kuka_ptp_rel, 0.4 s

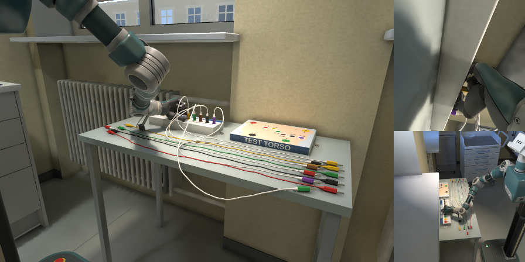R joints 37 30 -81 75 -35 -81 49, 591 -246 47, 32 -88 -36, 95 27 18, 4, tips 15 35 105, 19 62 109, 6 45 63, -10 43 56, -22 41 51. Torso joints 778. Base. Camera -287 -780 338, 82 47 -32, 49 -87 1

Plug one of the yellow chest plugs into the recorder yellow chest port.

PTP_REL {A1 0.05, A2 -0.37, A3 0.58, A4 2.43, A5 0.11, A6 -1.89, A7 -1.25}
GRIP(9.6)
SET_thumb({thumb_x 2.1, thumb_y -3.6, thumb_z 1.2})
SET_index({index_x -0.9, index_y 4.1, index_z -0.5})
SET_middle({middle_x 0.0, middle_y -0.8, middle_z 8.4})
SET_ring({ring_x 0.5, ring_y -1.9, ring_z 6.0})
SET_little({little_x -0.7, little_y -1.1, little_z 4.3})
SET_base({forward 0.0, left 0.0, turn_left -0.05})
